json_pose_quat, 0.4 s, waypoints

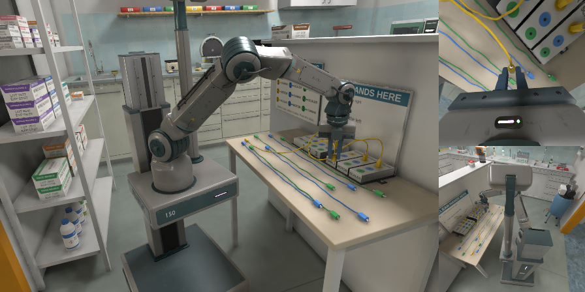R 376 480 799, -1 7 -100, 80 60 3, 16. Base. Camera 884 -295 1193, -79 48 -37, 53 84 -5
{"arm": {"position": [0.376, 0.480, 0.799], "rotation": [0.018, -0.448, -0.894, -0.029], "gripper": 0.016}, "base": [0.000, 0.000, 0.000]}

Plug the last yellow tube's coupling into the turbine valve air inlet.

{"arm": {"position": [0.351, 0.573, 0.803], "rotation": [0.186, -0.563, -0.791, -0.150], "gripper": 0.000}}
